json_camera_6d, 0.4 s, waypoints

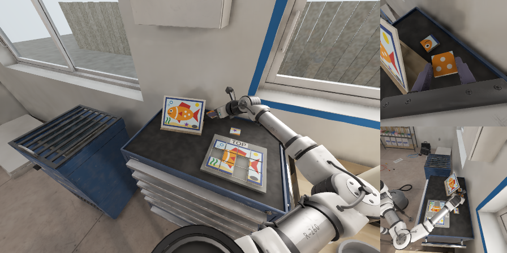R 130 -73 748, -46 6 89, 81 -39 44, 49. Base. Camera 1468, 0 -75 -66
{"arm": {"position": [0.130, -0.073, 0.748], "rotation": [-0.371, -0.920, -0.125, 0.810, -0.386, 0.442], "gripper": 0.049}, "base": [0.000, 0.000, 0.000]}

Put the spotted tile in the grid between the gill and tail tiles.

{"arm": {"position": [0.147, -0.046, 0.719], "rotation": [-0.095, -0.995, -0.027, 0.989, -0.098, 0.115], "gripper": 0.039}, "base": [0.000, 0.000, 0.000]}
